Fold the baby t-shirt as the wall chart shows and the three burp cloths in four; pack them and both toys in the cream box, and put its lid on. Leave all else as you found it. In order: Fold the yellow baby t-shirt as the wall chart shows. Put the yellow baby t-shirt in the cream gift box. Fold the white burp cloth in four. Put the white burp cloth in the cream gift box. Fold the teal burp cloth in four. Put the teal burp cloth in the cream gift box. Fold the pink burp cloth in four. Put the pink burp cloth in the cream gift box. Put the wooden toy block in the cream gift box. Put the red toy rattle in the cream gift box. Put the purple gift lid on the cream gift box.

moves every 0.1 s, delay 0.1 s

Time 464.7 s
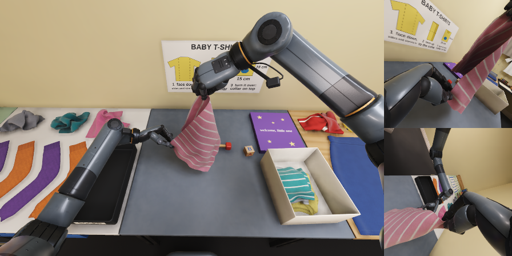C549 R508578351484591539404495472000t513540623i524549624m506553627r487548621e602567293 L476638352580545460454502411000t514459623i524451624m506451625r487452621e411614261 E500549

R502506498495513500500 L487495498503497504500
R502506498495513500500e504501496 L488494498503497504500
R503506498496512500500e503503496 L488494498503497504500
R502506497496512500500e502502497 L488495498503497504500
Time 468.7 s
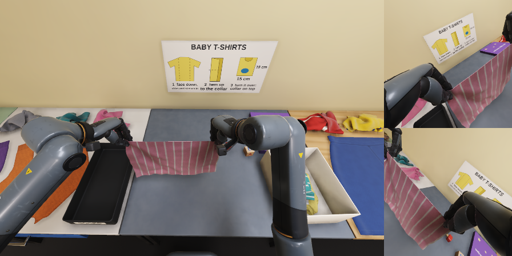C549 R518612335488599511466486593000t514541623i524549624m506552626r487548621e558625245 L444612335528596508479514403000t514459623i524451624m506451625r487452621e388600230 E500549

hold
hold
hold
hold
hold
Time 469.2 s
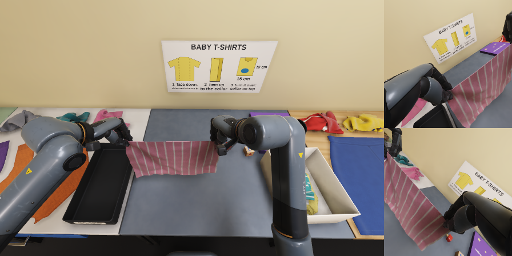C549 R518612335488599511466486593000t514541623i524549624m506552626r487548621e558625245 L444612335528596508479514403000t514459623i524451624m506451625r487452621e388600230 E500549

hold
hold
hold
R500502499 L500502499
R499505498500499500500 L500505498
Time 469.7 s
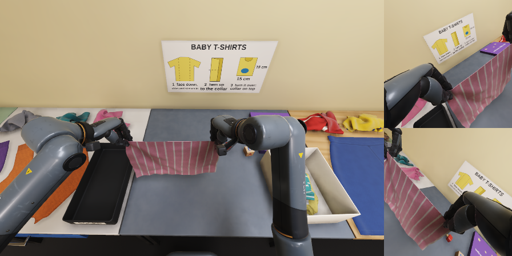C549 R518612335488599511466486593000t514541623i524549624m506552626r487548621e558625245 L444612335528596508479514403000t514459623i524451624m506451625r487452621e388600230 E500549

R499509497500498499500e507500493 L500509497
R499512496500498499500e512500492 L500511496
R499514496501497499500e514500490 L500514496500499500500
R498516495501497499500e512500489 L499516496
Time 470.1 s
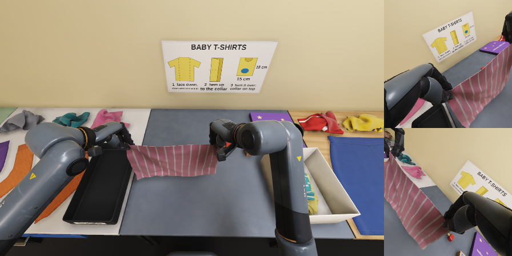C549 R518616334489599511463486592000t514541623i524549624m506552626r487548621e561625243 L444616334528596508479514403000t514459623i524451624m506451625r487452621e389600228 E500549

R499517495500497499500e509499488 L499517495
R499517496500496499500e514498490 L500516496
R499517496e519497492 L500517496
R500517496501498499500e515498491 L500517496
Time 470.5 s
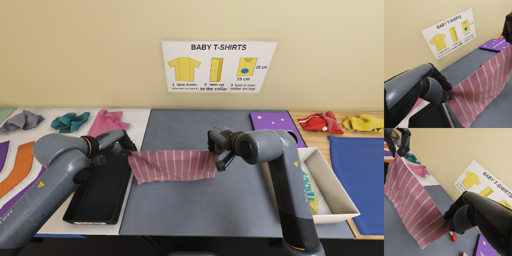C549 R517624332491599511458486590000t514541623i524548624m506552626r487548621e566625238 L444624332528596508480514403000t514459623i524451624m506451625r487452621e391601223 E500549

R500517496e507499488 L500517496
R500518497 L500517497
R500517498 L500517498
R500515500 L500515500
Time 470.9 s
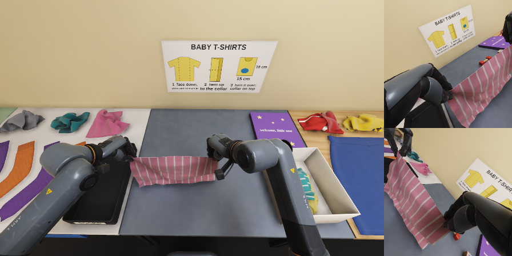C549 R517631330491599511457486589000t514541623i524548624m506552626r487548621e570624234 L444631330528596508480514403000t514459623i524451624m506451625r487452621e392603220 E500549

R501513505 L500513505
R501512510 L501512510
R500511515 L500511515
R500510518 L500510517
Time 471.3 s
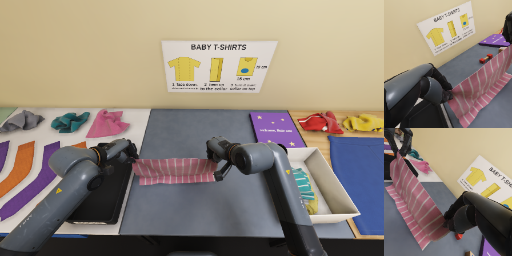C549 R517638334491599511457486589000t514541623i524548624m506552626r487548621e570624234 L444637334528596508480514403000t514459623i524451624m506451625r487452621e394605223 E500549

R500509518 L500510517
R500508516 L501509516
R501508515500500500500 L501508515
R501508515 L500508515
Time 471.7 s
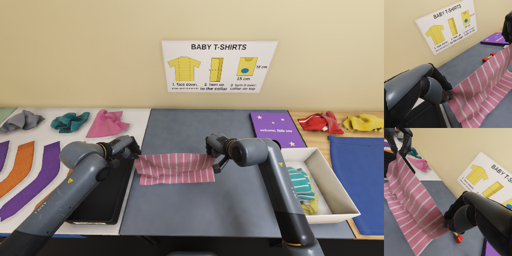C549 R517641340491599511457486589000t514541623i524548624m506552626r487548621e569625238 L444641340528596508480514403000t514459623i524451624m506451625r487452621e395607227 E500549

R500508516 L500508515
R500507516 L500508516
R501507516 L500508516500500500500
R501507516 L500508516
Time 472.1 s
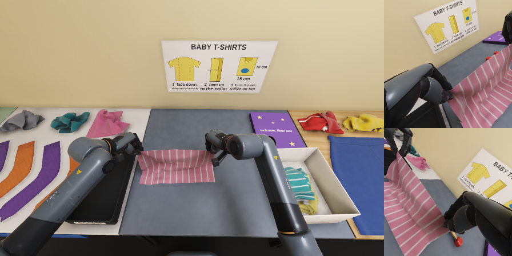C549 R517644347491599511457486589000t514541623i524548624m506552626r487548621e568625243 L444645347528596508480514403000t514459623i524451624m506451625r487452621e396608234 E500549

R500508515e501498513 L500507515
R500507515 L500507515
R500508515 L501507516
R500508516 L501508516
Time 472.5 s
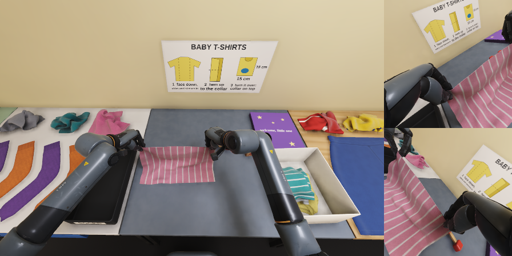C549 R517648354491599511457486589000t514541623i524548624m506552626r487548621e568624249 L444648354528596508480514403000t514459623i524451624m506451625r487452621e397609240 E500549

R500508516e504496514 L500508515
R500507515e507495515 L499508515
R501507515e508495515 L500508515
R501508516e504495514 L501508515
